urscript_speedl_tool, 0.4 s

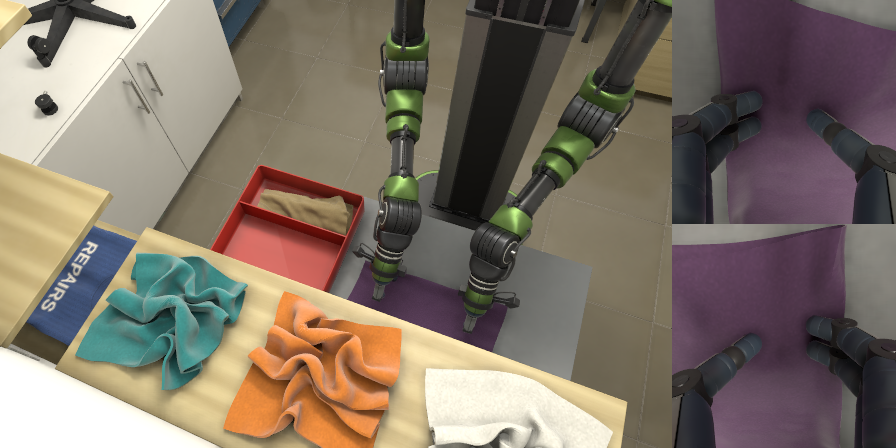R 34 1165 465, 0 100 0, 43 0 90, 36, tips 0 -27 146, 12 26 146, -12 26 146. L 227 1165 386, 0 100 -1, -33 -1 -94, 36, tips 0 27 146, 12 -26 146, -12 -26 146. Base. Camera 1183, -7 88 48, 100 8 0

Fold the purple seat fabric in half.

speedl(in_tool([0.001, 0.022, -0.002, 0.00, 0.00, 0.00]), a=5) # right
rq_move(184) # right
set_thumb([0.000, 0.000, 0.000]) # right
set_index([0.000, 0.000, 0.000]) # right
set_middle([0.000, 0.000, 0.000]) # right
speedl(in_tool([0.001, -0.022, -0.001, 0.00, 0.00, 0.00]), a=5) # left
rq_move(182) # left
set_thumb([0.000, 0.000, 0.000]) # left
set_index([0.000, 0.000, 0.000]) # left
set_middle([0.000, 0.000, 0.000]) # left
set_base([0.000, 0.000, 0.000])
